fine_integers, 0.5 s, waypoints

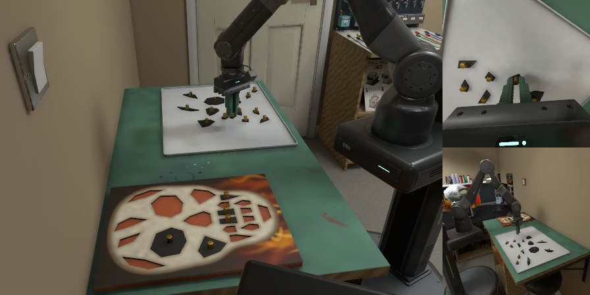R 360 -386 62, 0 0 -100, 98 21 0, 11. Base. Camera 911 547 571, -41 -75 -51, -88 48 0
35988,-38561,6212,-19737,-24428,-48,1058,0,0,0

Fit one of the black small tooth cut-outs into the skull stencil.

42051,-26400,7494,-10741,-29501,-17,40,-15,-11,-2
